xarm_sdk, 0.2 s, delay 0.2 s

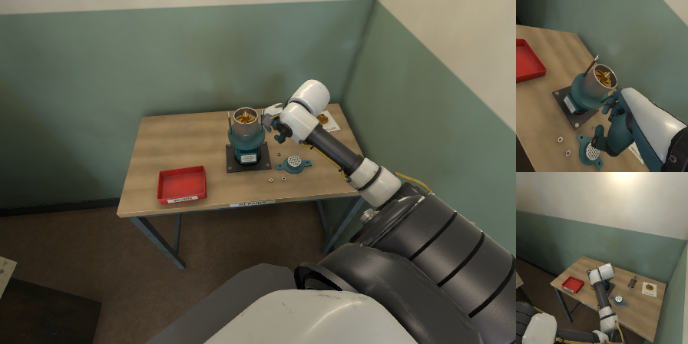R 454 -402 193, 0 0 -100, 100 -7 0, 13, tips 18 27 107, 18 66 108, 6 43 74, -10 41 66, -21 39 60. Base. Head -36 54. Camera 52 -49 732, 48 -35 -81, -59 -81 0
arm.set_servo_cartesian([453.6, -402.2, 193.5, 179.8, 0.0, 86.0])
arm.set_gripper_position(111)
arm.move_thumb(17.7, 27.3, 106.6)
arm.move_index(17.9, 66.5, 108.2)
arm.move_middle(6.1, 43.2, 74.1)
arm.move_ring(-9.8, 40.5, 66.4)
arm.move_little(-21.5, 39.1, 59.6)
base.move(0.0, 0.0, 0.0)
head.move(-36.1, 53.5)

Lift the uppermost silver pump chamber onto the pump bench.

arm.set_servo_cartesian([530.7, -398.8, 257.5, 179.9, 0.0, 92.9])
arm.move_thumb(17.9, 26.7, 106.6)
arm.move_index(18.3, 66.5, 108.2)
arm.move_middle(6.1, 43.6, 73.6)
arm.move_ring(-9.9, 40.6, 65.9)
arm.move_little(-20.9, 39.8, 59.3)
base.move(0.0, 0.1, 0.0)
